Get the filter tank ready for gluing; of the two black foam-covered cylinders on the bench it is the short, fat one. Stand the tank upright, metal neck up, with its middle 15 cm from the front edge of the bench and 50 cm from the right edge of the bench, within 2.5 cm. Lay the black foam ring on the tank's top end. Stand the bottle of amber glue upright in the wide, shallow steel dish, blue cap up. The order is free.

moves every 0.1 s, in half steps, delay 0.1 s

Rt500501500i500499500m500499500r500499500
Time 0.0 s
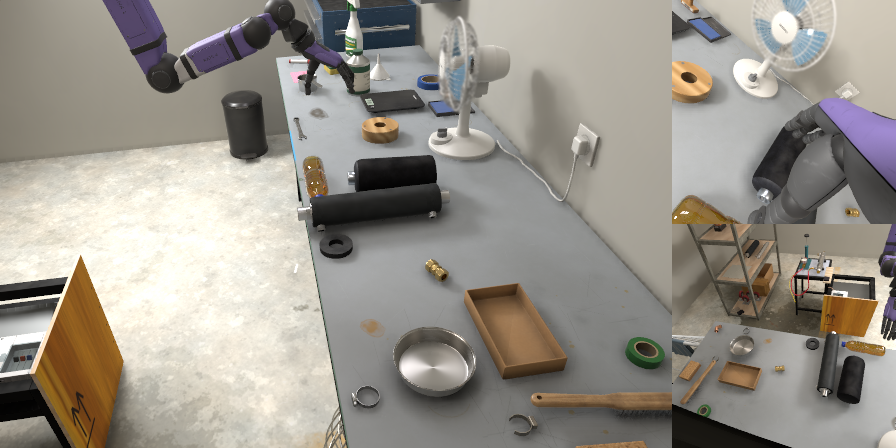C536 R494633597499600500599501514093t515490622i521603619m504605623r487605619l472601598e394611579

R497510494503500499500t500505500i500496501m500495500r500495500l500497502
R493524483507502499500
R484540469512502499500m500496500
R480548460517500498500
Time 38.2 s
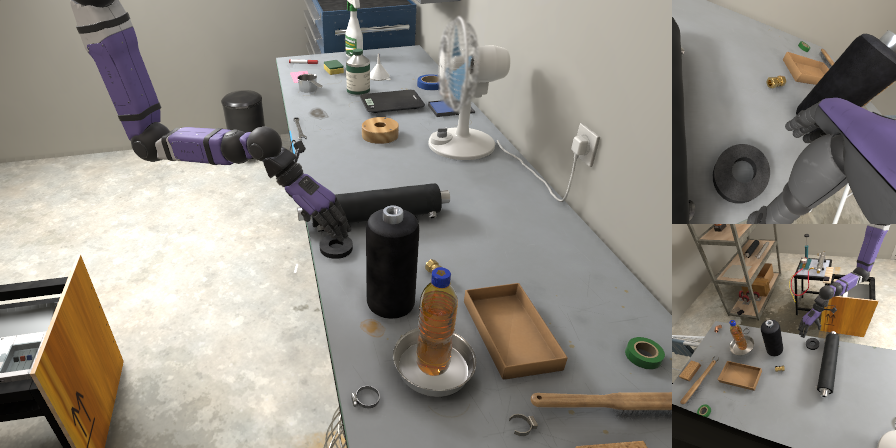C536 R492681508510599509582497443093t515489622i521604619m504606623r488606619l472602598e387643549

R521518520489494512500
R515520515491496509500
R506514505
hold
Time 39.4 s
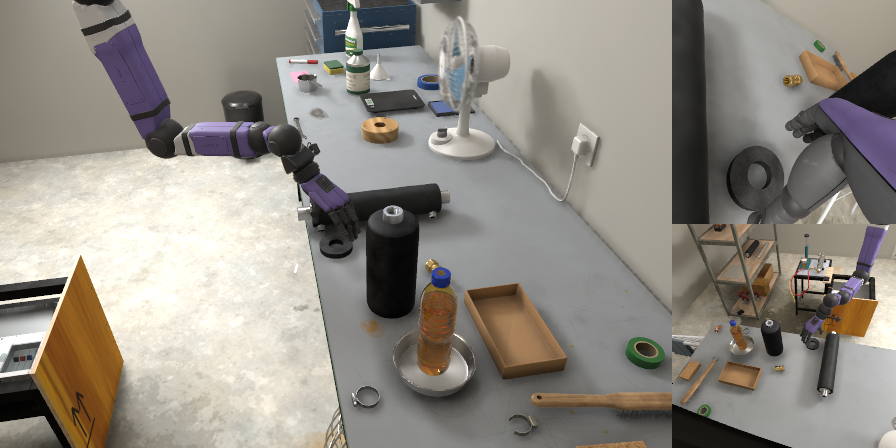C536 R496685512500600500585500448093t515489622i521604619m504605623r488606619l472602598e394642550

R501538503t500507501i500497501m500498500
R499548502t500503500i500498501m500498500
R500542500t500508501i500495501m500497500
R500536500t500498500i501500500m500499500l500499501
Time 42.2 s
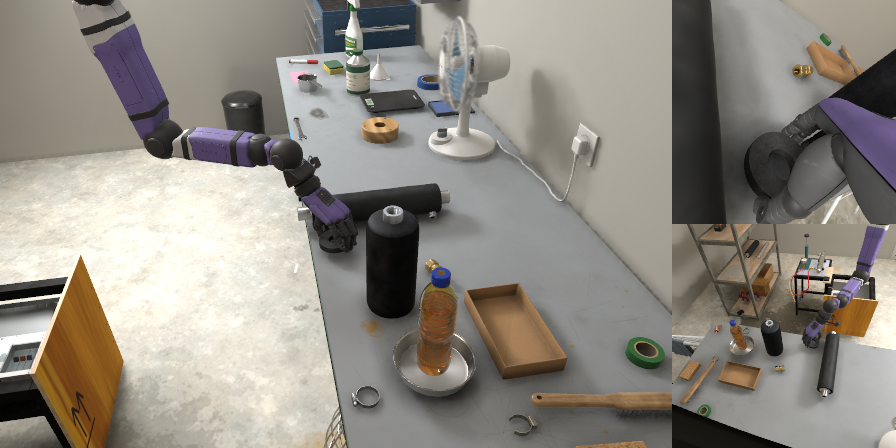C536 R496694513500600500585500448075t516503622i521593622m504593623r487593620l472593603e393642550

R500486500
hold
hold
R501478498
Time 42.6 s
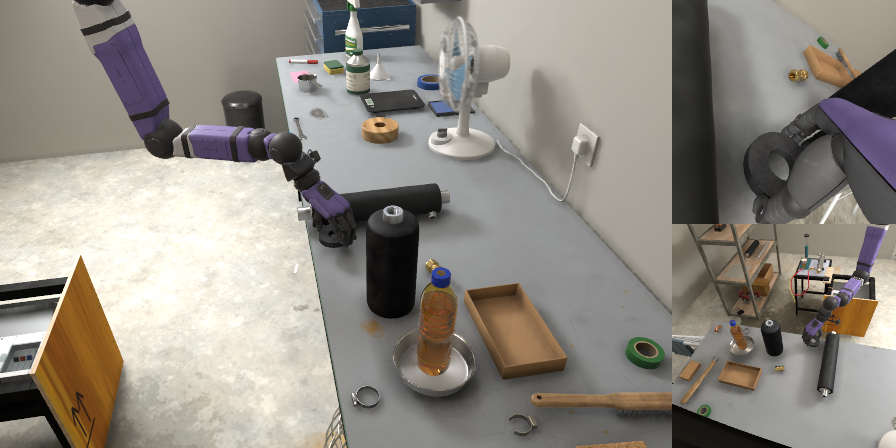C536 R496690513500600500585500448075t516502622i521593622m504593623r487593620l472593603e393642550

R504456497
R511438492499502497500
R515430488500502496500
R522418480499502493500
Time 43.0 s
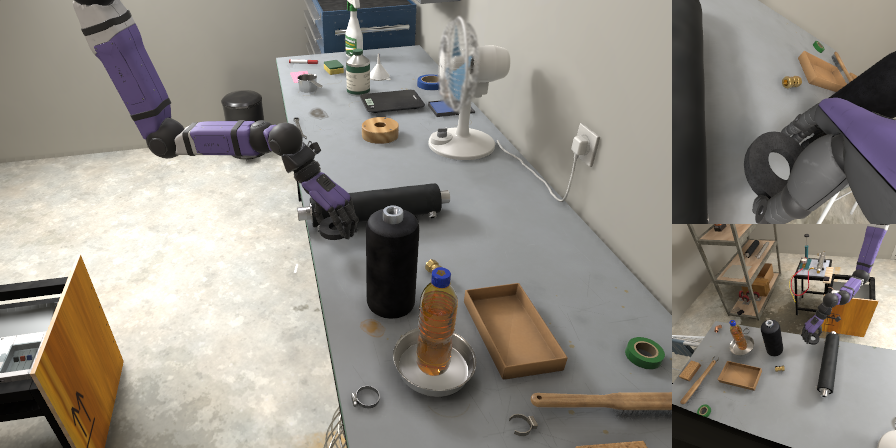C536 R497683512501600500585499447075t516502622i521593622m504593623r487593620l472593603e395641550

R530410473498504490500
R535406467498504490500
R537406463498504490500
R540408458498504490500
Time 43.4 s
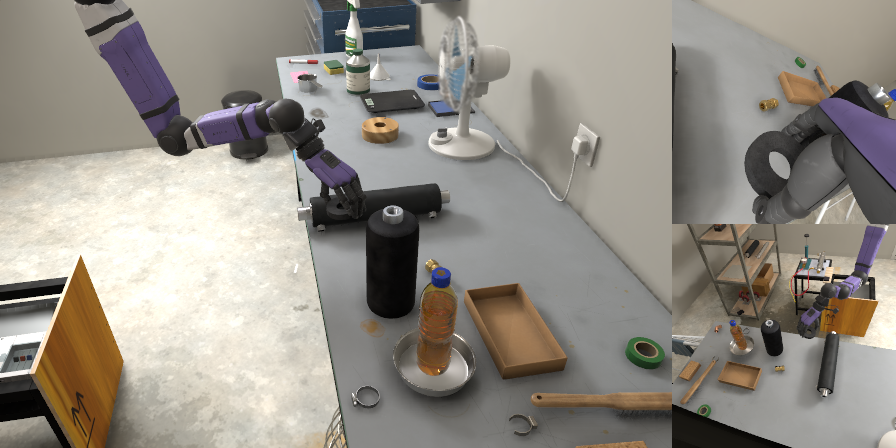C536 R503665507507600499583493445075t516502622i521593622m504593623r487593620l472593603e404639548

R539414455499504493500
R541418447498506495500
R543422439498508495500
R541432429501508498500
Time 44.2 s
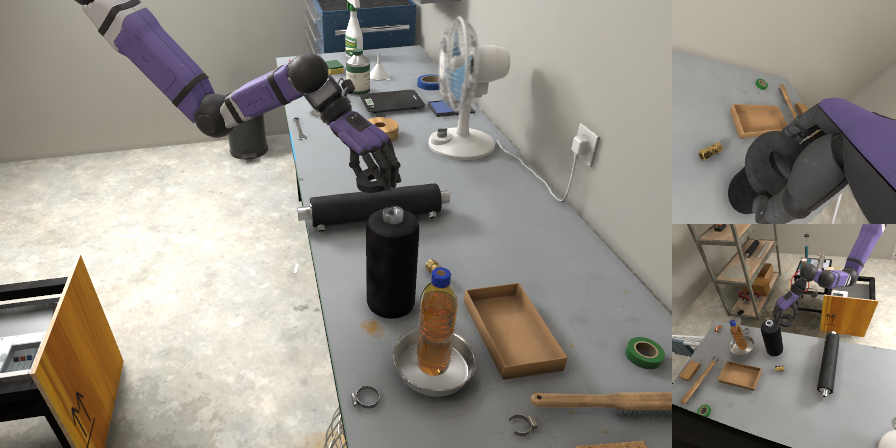C536 R520634482513599498577489437075t516502622i521593622m504593623r487593620l472593603e433620534

R525490430503512511500
R520500440503512511500
R517510450503510511500
R513518466502508510500
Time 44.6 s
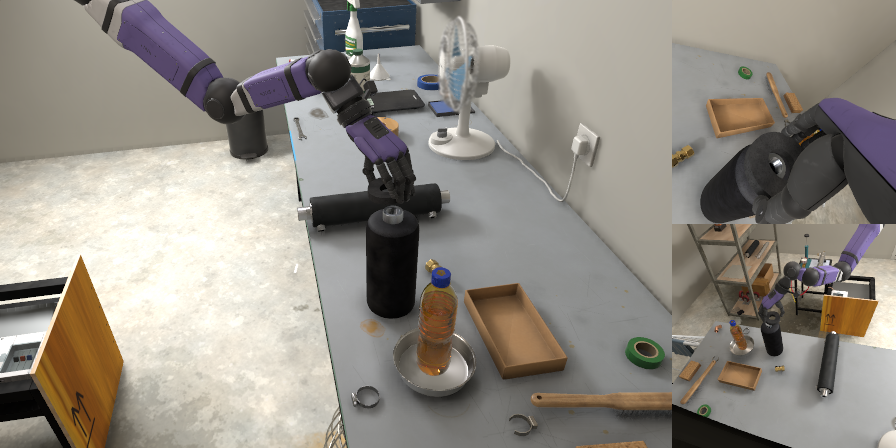C536 R525632469506600499572495431075t516502622i521593622m504593623r487593620l472593603e442608526

R507524481499506506500
R504518493499504502500
hold
hold
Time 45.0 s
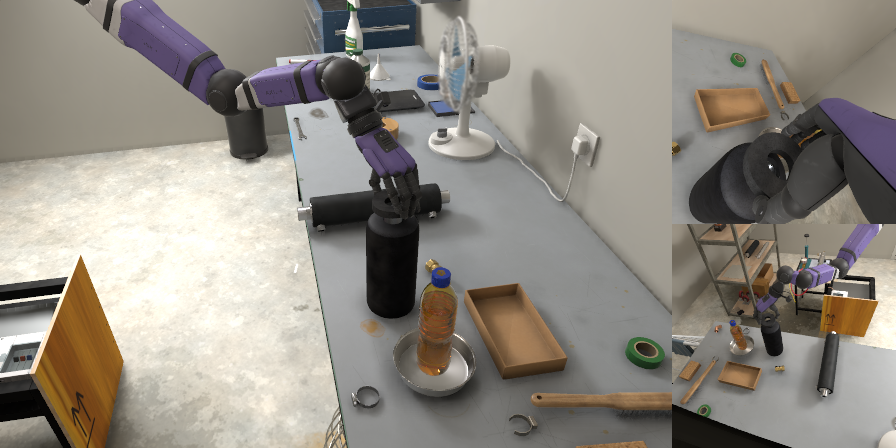C536 R527636462499600500569500427075t516502622i521593622m504593623r487593620l472593603e444604523

hold
R496504507
R496508512
R496510512
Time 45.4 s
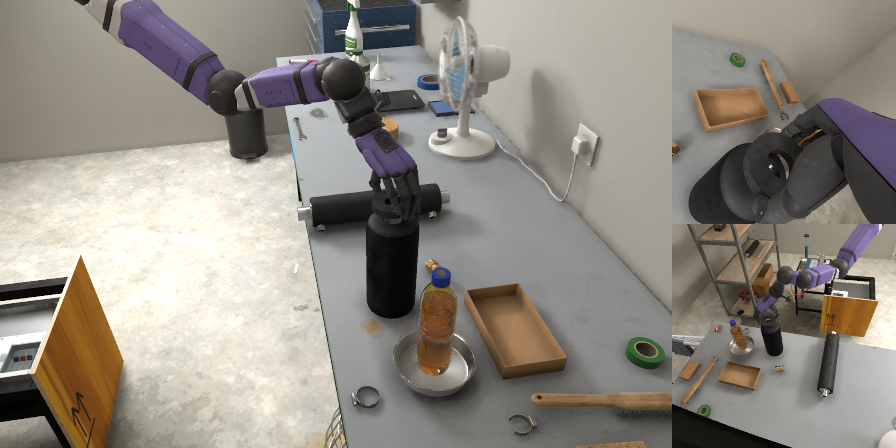C536 R527636462500600500568500427075t516502622i521593622m504593623r487593620l472593603e444604523

R500510504
R500508500
R500508500
hold
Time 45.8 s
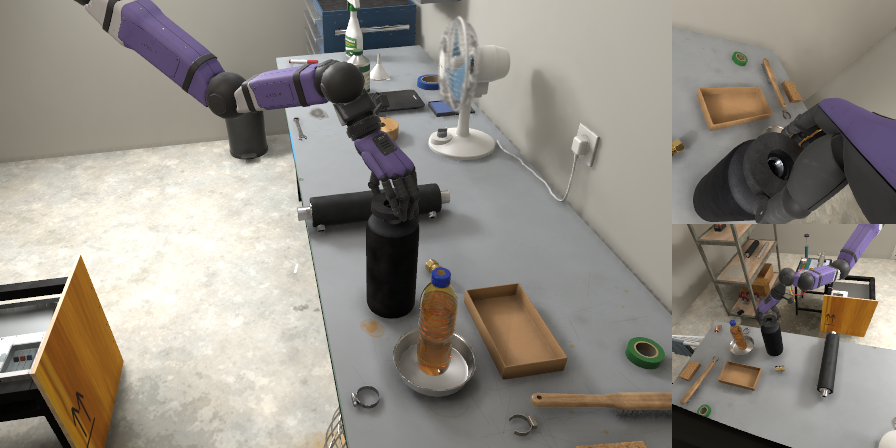C536 R526638464500600500568500427075t516502622i521593622m504593623r487593620l472593603e443606524

hold
hold
hold
R501500498
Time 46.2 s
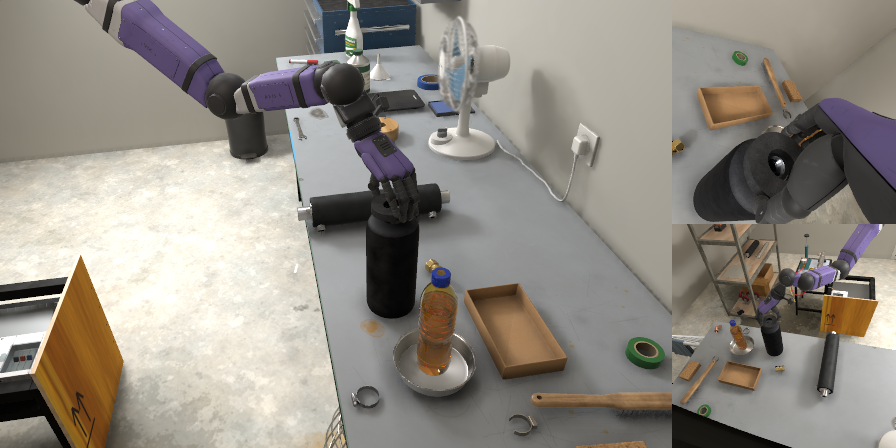C536 R526638464500600500568500427075t516502622i521593622m504593623r487593620l472593603e443606524

hold
hold
hold
Rt499493500i500508498m500508500r500505500l500506497
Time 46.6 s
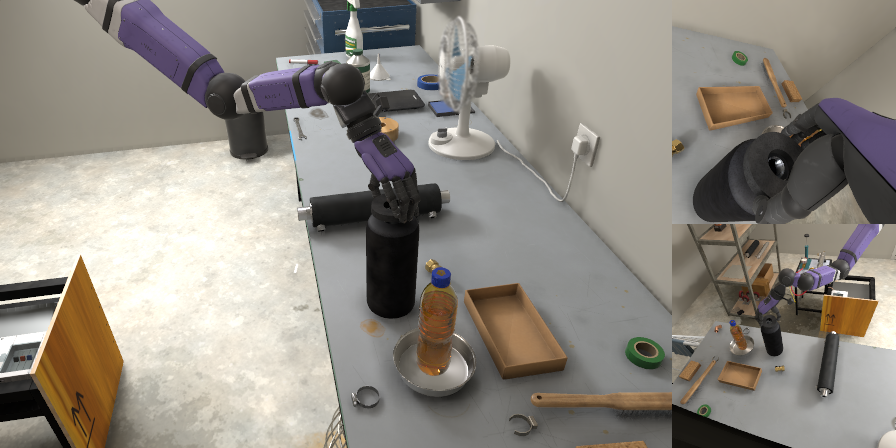C536 R526639464500600500568500427075t516502622i521593622m504593623r487593620l472593603e443606524

Rt498488500i500510497m500510500r501499502l500508496
Ri500509497m500509500l500507496
Rm500506500r501500501
Rr500504500
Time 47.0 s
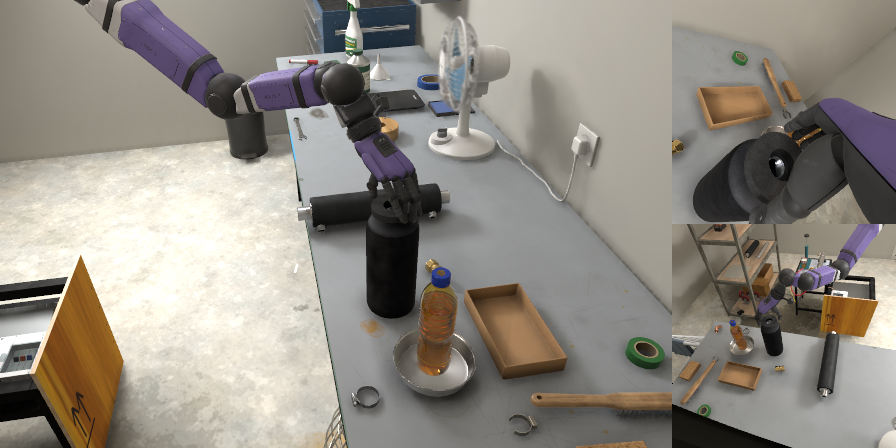C536 R526638464500600500568500427091t515494622i521601620m504601623r488594621l472599600e443606524

Rr500505500
Ri500498501r500505499
Rr500505499
Ri500499501r499505499
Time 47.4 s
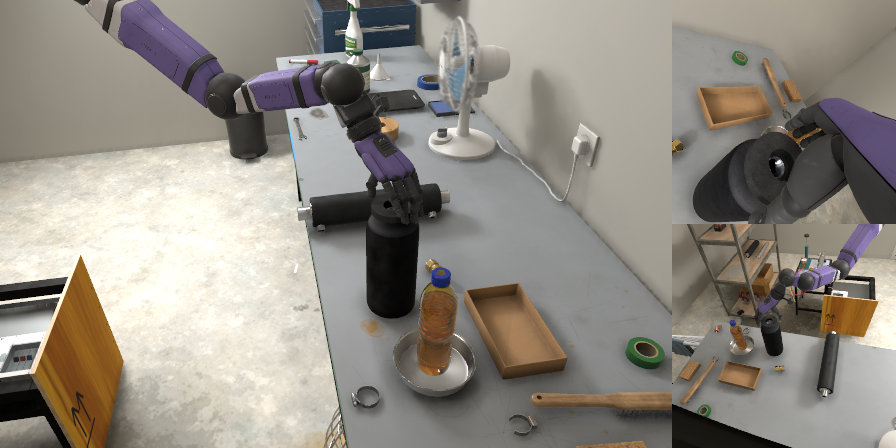C536 R526639464500600500568500427093t514490622i521603619m504605623r488598621l471601599e443606524

Ri500502500
Rr500504499
Rr500503499
R498496499
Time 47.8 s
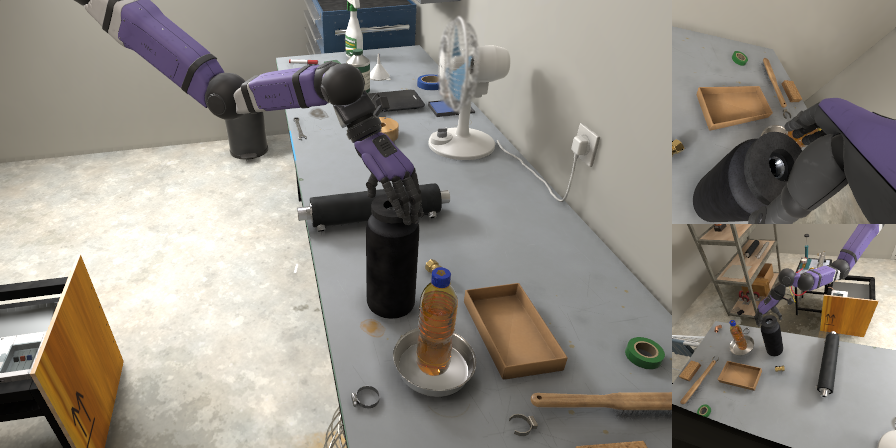C536 R526639464500600500568500427093t514490622i521603619m504605623r487603620l471601599e443606524

R494480503499500497500
R487460507497500494500
R474450516493500487500
R461448523490500481500
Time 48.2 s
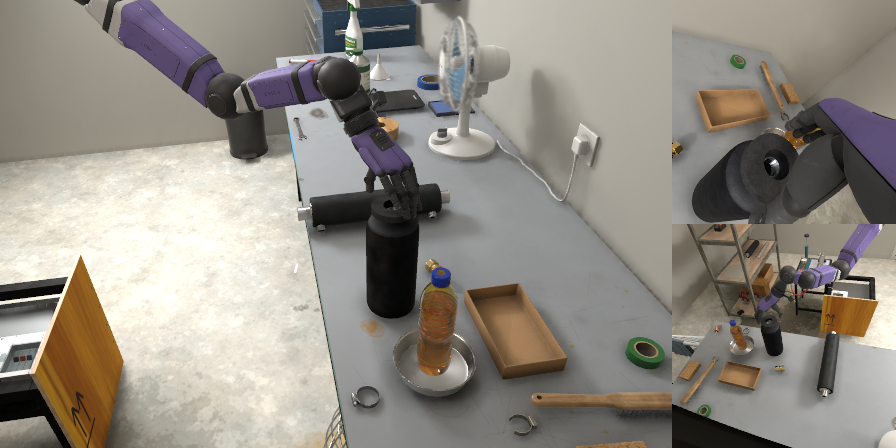C536 R525634464502600499568498427093t514490622i521603619m504605623r488606619l471601599e443607525

R451454529487500477500
R451462529487500477500
R455470526488500480500
R461478523489500483500
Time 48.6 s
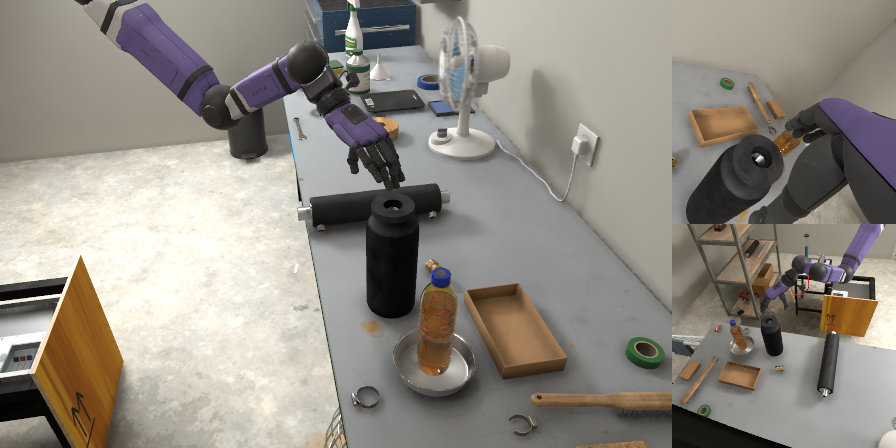C536 R517624469518598490567481428093t514490622i521603619m504605623r488606619l471601599e436616530

R470482518489500486500
R477488515493500487500
R487492507
hold
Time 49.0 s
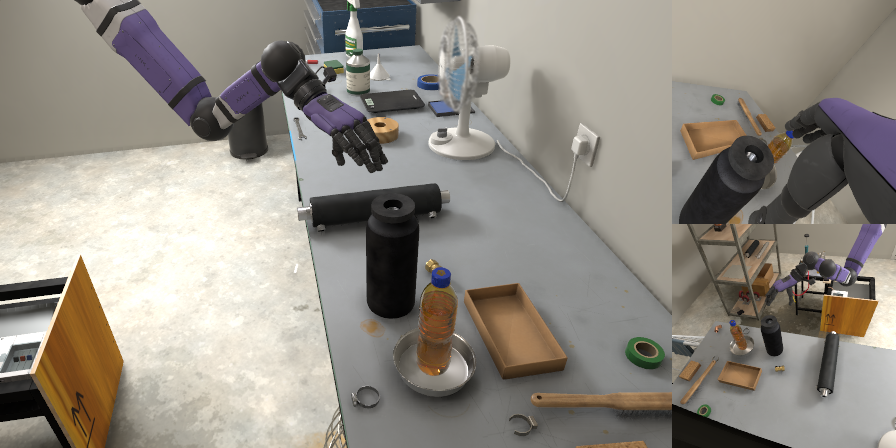C536 R510620473529594483564468430093t514490622i521603619m504605623r488606619l471601599e428624535

R503500499500500500500
R500502500
hold
hold
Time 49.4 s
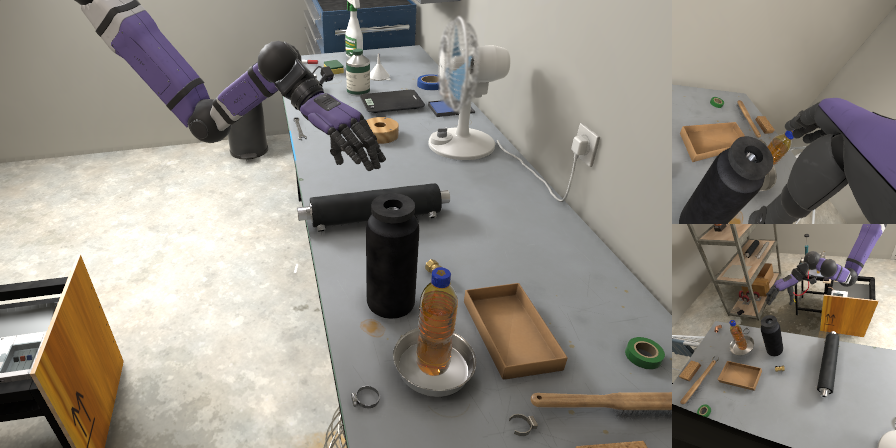C536 R510620473529594483563467430093t514490622i521603619m504605623r488606619l471601599e427625535

hold
hold
hold
hold
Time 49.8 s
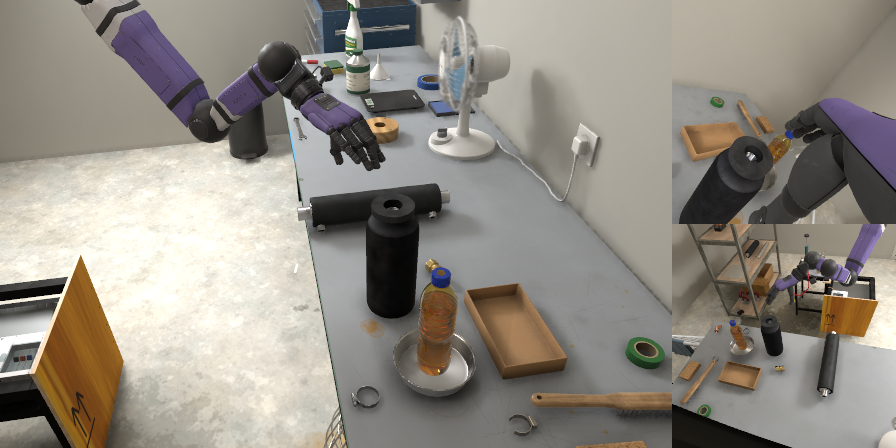C536 R510620473529594483564467430093t514490622i521603619m504605623r488606619l471601599e427625535

hold
hold
hold
hold
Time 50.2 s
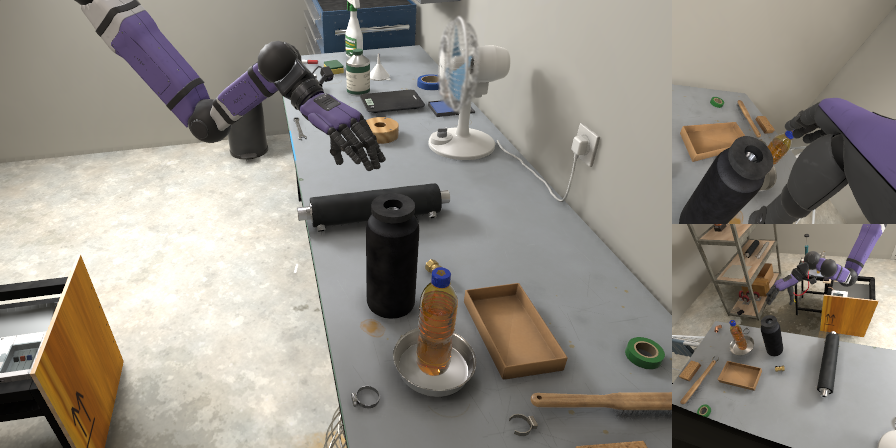C536 R510620473529594483564467430093t514490622i521603619m504605623r488606619l471601599e427625535

hold
hold
hold
hold
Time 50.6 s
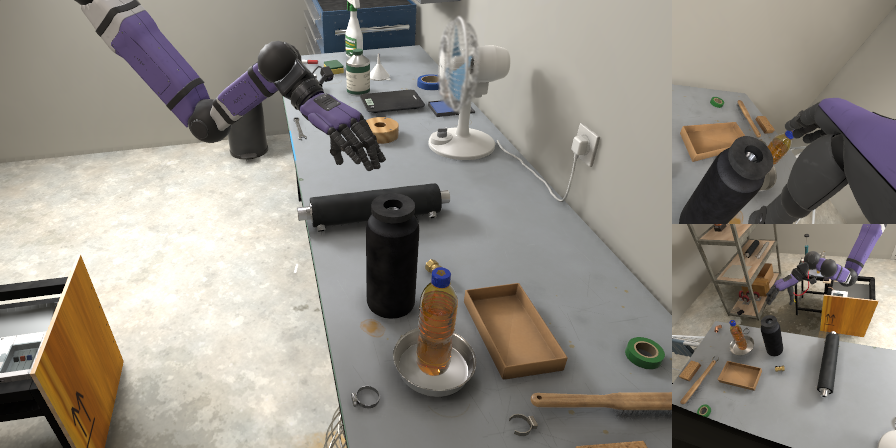C536 R510620473529594483563467430093t514490622i521603619m504605623r488606619l471601599e427625535

done
